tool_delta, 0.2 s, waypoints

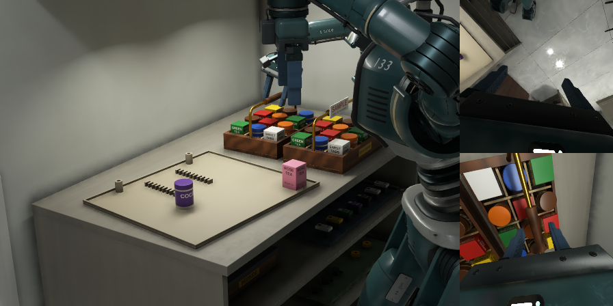R 112 641 2202, -24 95 17, -78 -30 55, 48. L 87 339 1229, 0 100 0, 7 0 -100, 110. Base. Camera 776, -1 35 94, 100 3 0

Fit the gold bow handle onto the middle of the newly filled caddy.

R500500470500500500500 L500500500
